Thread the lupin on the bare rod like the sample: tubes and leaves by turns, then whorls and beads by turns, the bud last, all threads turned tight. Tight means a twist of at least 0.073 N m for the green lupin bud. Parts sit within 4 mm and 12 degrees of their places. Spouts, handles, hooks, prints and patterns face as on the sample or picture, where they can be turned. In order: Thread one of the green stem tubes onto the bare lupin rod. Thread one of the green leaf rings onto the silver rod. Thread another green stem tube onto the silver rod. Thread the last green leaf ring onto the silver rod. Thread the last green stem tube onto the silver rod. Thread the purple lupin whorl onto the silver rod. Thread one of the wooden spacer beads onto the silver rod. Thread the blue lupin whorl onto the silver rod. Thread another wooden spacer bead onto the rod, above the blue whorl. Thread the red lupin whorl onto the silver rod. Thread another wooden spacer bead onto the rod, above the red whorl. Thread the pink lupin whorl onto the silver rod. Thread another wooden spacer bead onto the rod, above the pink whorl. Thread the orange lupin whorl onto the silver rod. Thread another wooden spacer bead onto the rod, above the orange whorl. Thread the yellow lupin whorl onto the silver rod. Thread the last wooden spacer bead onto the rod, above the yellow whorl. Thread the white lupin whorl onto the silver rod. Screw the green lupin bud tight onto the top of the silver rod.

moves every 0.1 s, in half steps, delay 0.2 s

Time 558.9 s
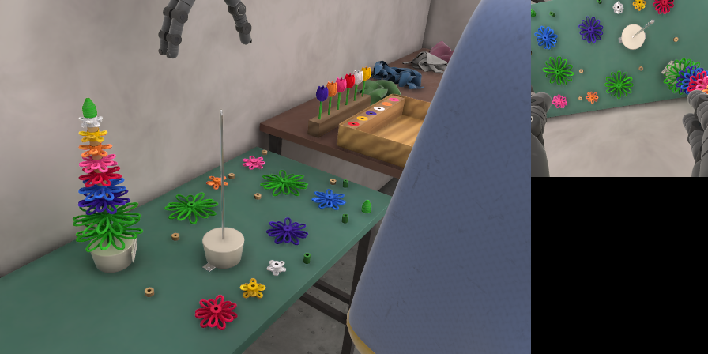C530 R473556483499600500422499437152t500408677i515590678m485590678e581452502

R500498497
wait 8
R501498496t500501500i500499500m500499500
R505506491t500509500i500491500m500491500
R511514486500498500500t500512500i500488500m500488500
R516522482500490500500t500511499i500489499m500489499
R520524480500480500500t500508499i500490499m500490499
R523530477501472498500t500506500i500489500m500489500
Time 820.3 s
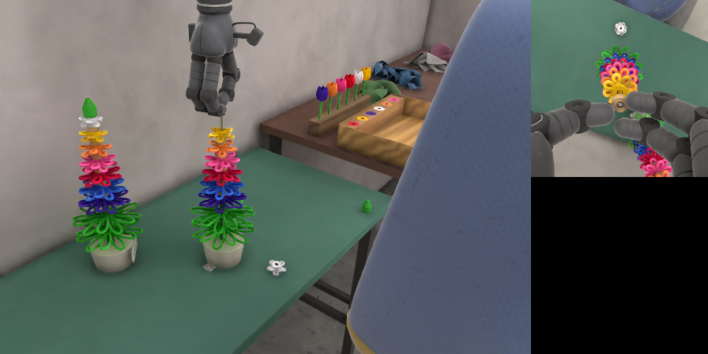C530 R479582455500600500464500407004t500483659i515516660m485505659e569465509

R500528497
R500518497
R500508497
hold
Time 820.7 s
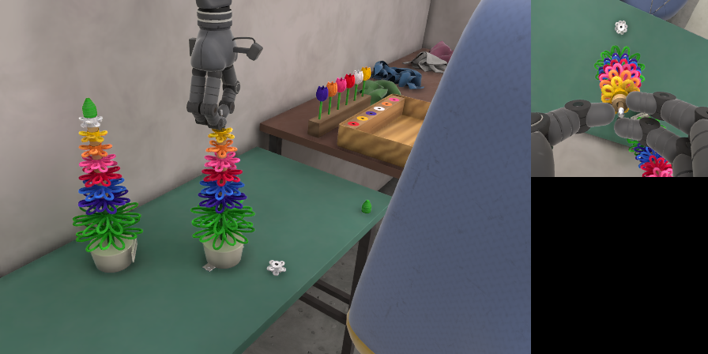C530 R479588455500600500464500407004t500484659i515516661m485505659e567469511

hold
Rt500502499i500497498
R500494497t500501500i500499500
R500490497t500499500i500501500m500501500
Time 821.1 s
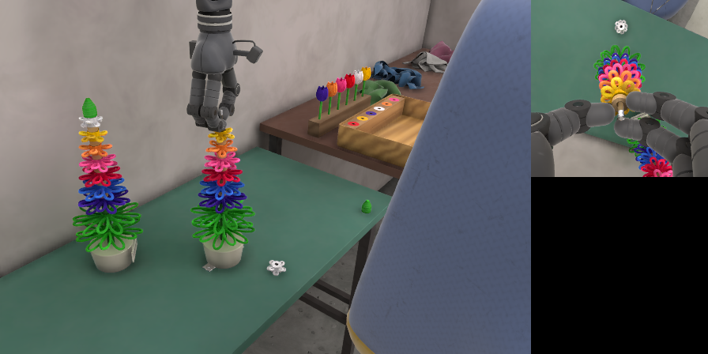C530 R479589455500600500464500407004t500484659i515516661m485505659e567470511

R501486496t500497500i500502500m500503500
R501484496t500496500i500504500m500504500
R500486497t500491500i500510500m500516501
Rt500494500i500506500m500515501e501494496
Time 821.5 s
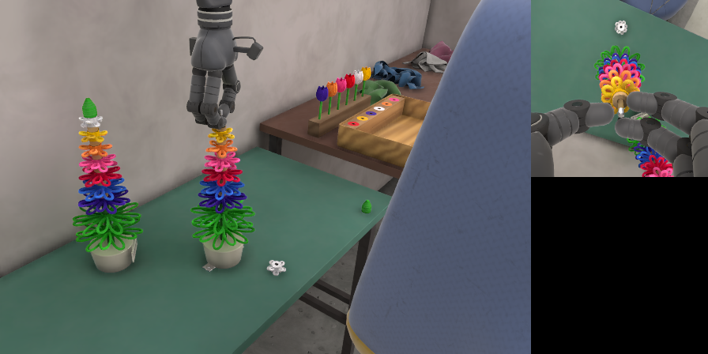C530 R479587455500600500464500407007t500482659i515517661m485507659e567469511

Rm500512501
hold
hold
R510494493t500501500i500498500m500499500
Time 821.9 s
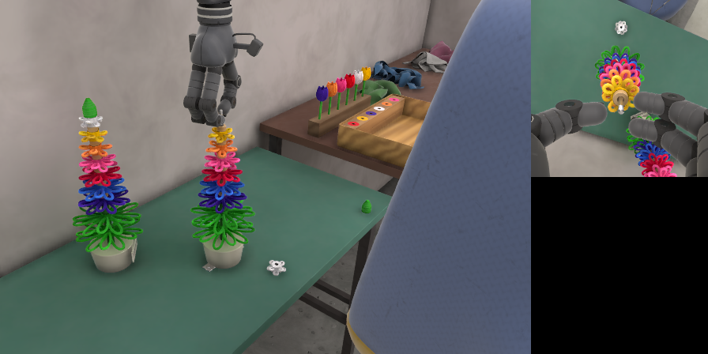C530 R479586455500600500464500407025t500475659i515524661m485522660e568468510

R524490488m500499500
R543488480
R558492474500502500500
R570518471502502501500e534508521
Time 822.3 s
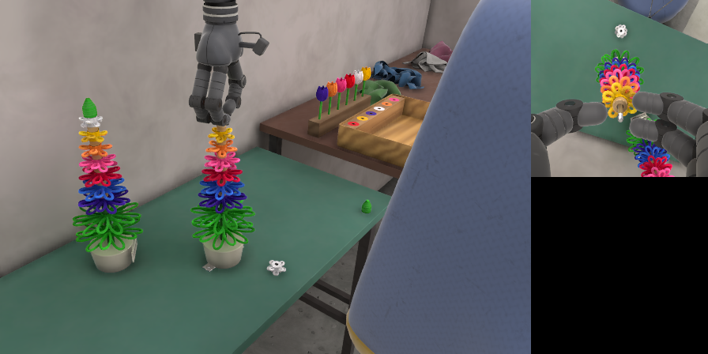C530 R483585454500600500464500407024t500476659i515522661m485522660e570467510

R573548468500502503500e525524527
R565572472499502502500e510540533
R551584476499504504500e494552534
R537592481499504504500e483560532
